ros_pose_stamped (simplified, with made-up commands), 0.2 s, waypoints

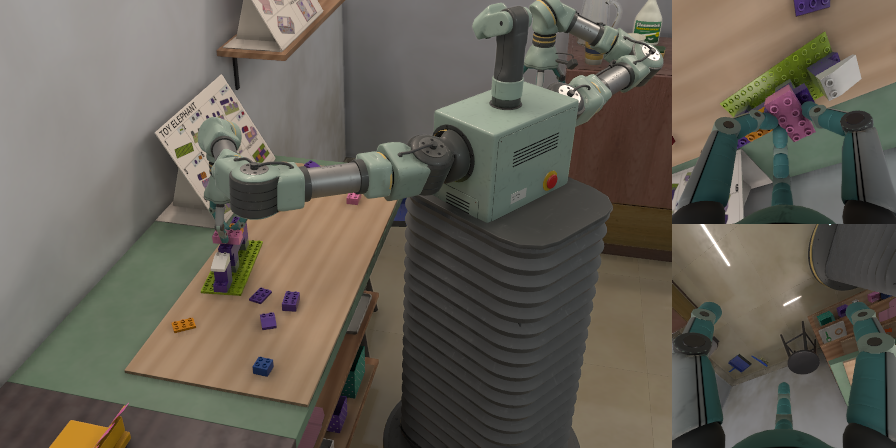R 261 -428 239, 0 0 -100, 37 93 0, 142, tips 0 -82 147, 71 41 147, -71 41 147. L 402 493 116, -2 3 -100, -66 75 3, 23, tips 0 30 146, 9 -11 142, -9 -11 142. Base. Camera -963 1225 1056, 68 -52 -52, -62 -78 -3
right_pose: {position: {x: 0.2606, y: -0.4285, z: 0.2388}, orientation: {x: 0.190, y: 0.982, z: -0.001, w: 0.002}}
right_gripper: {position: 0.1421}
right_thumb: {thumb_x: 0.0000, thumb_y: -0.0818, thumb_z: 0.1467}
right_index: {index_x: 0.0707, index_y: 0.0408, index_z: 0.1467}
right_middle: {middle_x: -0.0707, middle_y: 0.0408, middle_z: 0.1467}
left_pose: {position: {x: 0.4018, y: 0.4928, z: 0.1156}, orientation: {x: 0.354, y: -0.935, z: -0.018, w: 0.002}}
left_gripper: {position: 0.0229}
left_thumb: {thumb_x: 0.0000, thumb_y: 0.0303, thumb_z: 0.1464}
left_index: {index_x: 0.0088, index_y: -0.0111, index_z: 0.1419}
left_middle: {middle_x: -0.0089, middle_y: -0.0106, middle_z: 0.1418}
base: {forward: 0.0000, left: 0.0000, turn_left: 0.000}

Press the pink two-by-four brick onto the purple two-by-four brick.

right_pose: {position: {x: 0.2609, y: -0.4286, z: 0.2387}, orientation: {x: 0.190, y: 0.982, z: -0.001, w: 0.002}}
left_pose: {position: {x: 0.4007, y: 0.4922, z: 0.1125}, orientation: {x: 0.354, y: -0.935, z: -0.018, w: 0.002}}
left_gripper: {position: 0.0077}
left_thumb: {thumb_x: 0.0000, thumb_y: -0.0031, thumb_z: 0.1289}
left_index: {index_x: 0.0104, index_y: 0.0120, index_z: 0.1355}
left_middle: {middle_x: -0.0118, middle_y: 0.0114, middle_z: 0.1358}
